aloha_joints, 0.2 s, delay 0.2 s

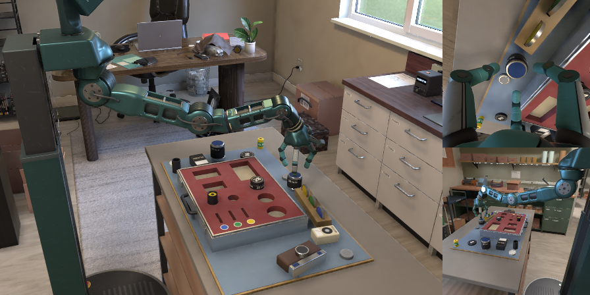R joints 19 65 40 12 -67 162, 706 -192 99, 0 0 -100, -100 3 0, 67, tips 0 -42 152, 36 21 152, -36 21 152. Torso joints 573. Base. Camera 15 -1437 885, 28 85 -45, 95 -32 -1
[0.329, 1.135, 0.698, 0.205, -1.164, 2.826, 0.45, 0.000, -0.042, 0.152, 0.036, 0.021, 0.152, -0.036, 0.021, 0.152, 0.573, 0.000, 0.000, 0.000]

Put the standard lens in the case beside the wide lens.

[0.334, 1.123, 0.634, 0.228, -1.097, 2.796, 0.45, 0.000, -0.041, 0.152, 0.036, 0.020, 0.152, -0.036, 0.021, 0.152, 0.573, 0.000, 0.000, 0.000]
